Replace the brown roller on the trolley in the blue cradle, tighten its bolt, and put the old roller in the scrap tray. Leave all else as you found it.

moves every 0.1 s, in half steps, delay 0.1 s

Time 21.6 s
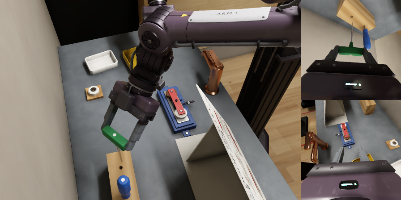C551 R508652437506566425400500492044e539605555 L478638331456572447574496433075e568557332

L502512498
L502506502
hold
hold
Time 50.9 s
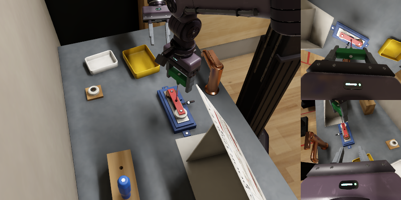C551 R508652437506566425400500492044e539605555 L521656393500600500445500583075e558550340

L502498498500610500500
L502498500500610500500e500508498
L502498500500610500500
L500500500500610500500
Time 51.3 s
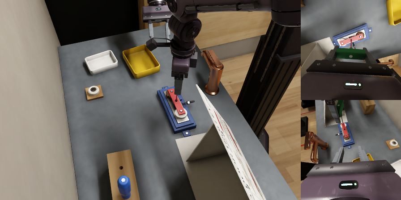C551 R508652437506566425400500492044e539605555 L521656393500600500525501597075e557549340

L500500500500610500500e498500502
L500498500500610500500
L500498502500610500500e495498505
L502498502500610500500e498506502
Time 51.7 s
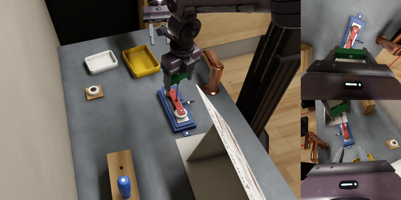C551 R508652437506566425400500492044e539605555 L521656393500600500593500537075e557548341

L502498502500604500500
L502502502500578500500
L502506500500542498500
L502504500500478498500
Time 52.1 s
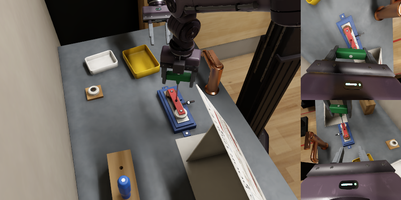C551 R508652437506566425400500492044e539605555 L520656393499600500596501472075e557548341

L504504499502420500500
L506504499502394500500
L506504499502388500500
L504504501502388500500
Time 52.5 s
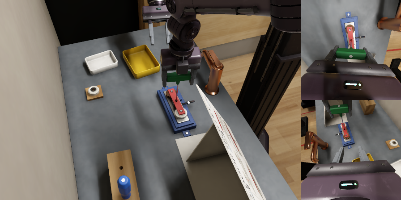C551 R508652437506566425400500492044e539605555 L521656393500600500596501528075e558552339

L504504501502388498500e500516498
L504504501502386500500
L506504503500386500500
L506504503502388500500e500510500
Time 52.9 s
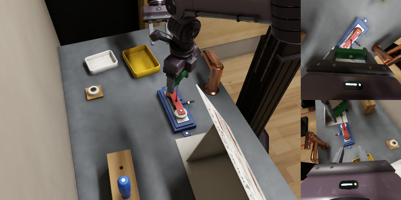C551 R508652437506566425400500492044e539605555 L521656393500600500543500590075e559556338

L504504503502388500500
L504504503502388500500
L504504503502388500500
L504504503502388500500
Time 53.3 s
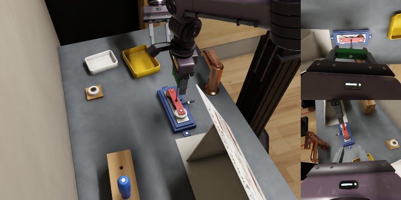C551 R508652437506566425400500492044e539605555 L521656393500600499473500596075e559557338

Re498502498 L502504502502388500500e500514500
L502504502502388500500
L502504502502388500500
L502504502502388500500e498512502
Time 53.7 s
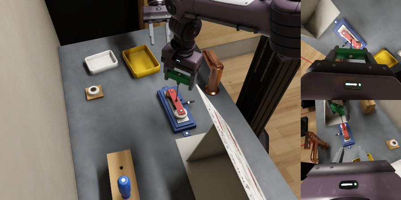C551 R508652437506566425400500492044e539605555 L521656394500600500411500545075e560560337

L500504500502388500500e496496501
L500504500502388500500
L500504500502386500500e498508502
L500504500502388500500e496500501
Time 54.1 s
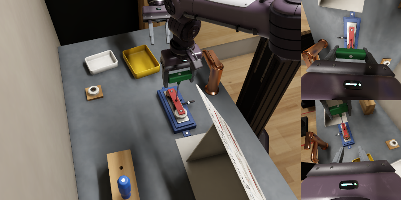C551 R508652437506566425400500492044e539605555 L521656394500600500411500455075e560561337

L500504500502388500500e496496501
L500504500502388500500
L502504498500388500500
L502504498502388500500e505514497
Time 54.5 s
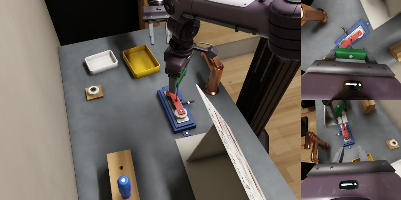C551 R508652437506566425400500492044e539605555 L521656394500600500474500403075e560562337

L502504498502396500500
L502504498502436500500
L502504500500476500500
hold
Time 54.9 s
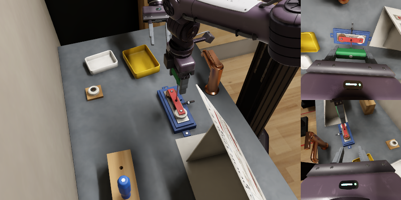C551 R508652437506566425400500492044e539605555 L520656394499600500533500406075e560564337

hold
L504500501502510500500
L504496501502522500500
L504496501500534498500
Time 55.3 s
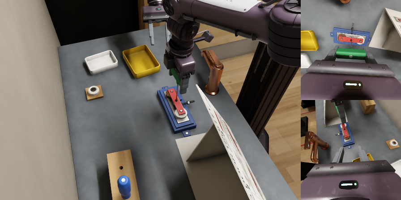C551 R508652437506566425400500492044e539605555 L520656394499600500531500405075e561564337

L504496503500546500500
L504496503500572500500e491484505
L504496503500596500500
L504498503498608500500
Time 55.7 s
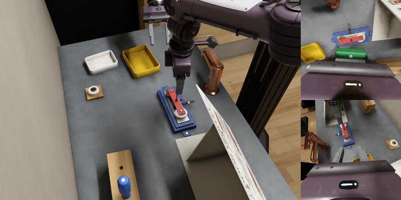C551 R508652437506566425400500492044e539605555 L521656394500600500493500400075e560562337

L504500501500610500500
L504498501500610500500e495484503
L506498501500610500500
L504498501498610500500
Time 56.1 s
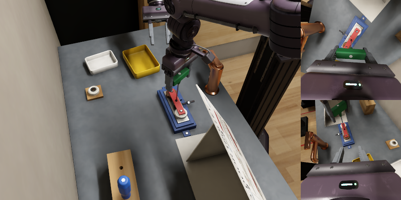C551 R508652437506566425400500492044e539605555 L521656394500600500416500446075e559558338

L504500499498610500500e491484509
L504498499500610500500
L504498499500610500500
L504498499500610500500e493482509
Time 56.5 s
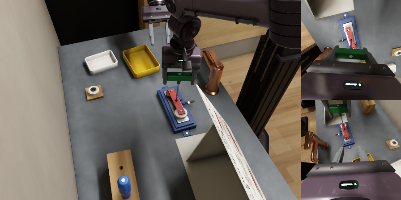C551 R508652437506566425400500492044e540605555 L521656394500600500401500515075e559556338

L502498498500610500500
L502498498500610502500
L502498498500610502500e497482506
L502498498500610500500
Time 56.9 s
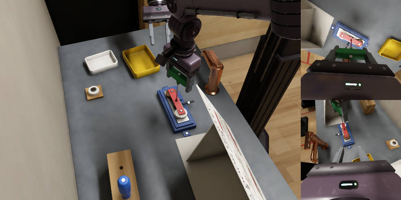C551 R508652437506566425400500492044e539606555 L522656393500600500454500589075e558551339

L500498500498610500500
L500498500498610500500
L500500498500610500500e498500502
L500500500500610500500
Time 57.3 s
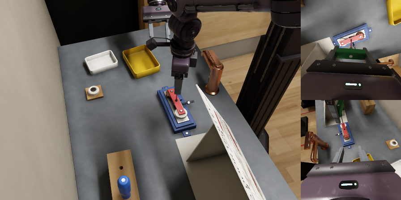C551 R508652437506566425400500492044e539605555 L521656393500600500535500594075e557548341

L500498500500608500500e500504498
L502498500500610500500
L502498500500610500500
L500498502500610500500e498504500
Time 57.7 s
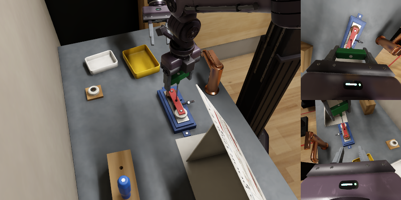C551 R508652437506566425400500492044e539606555 L521656393500600500593500537075e557548341

L500498502500604500500
L502502502500578500500
L502506502500542500500
L504504501500478500500
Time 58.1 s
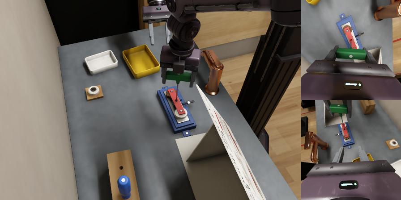C551 R508652437506566425400500492044e539605555 L521656393499600500596500472075e556548341

L504504499502420500500
L504504499502394500500
L504504499502388500500
L504504501502388500500
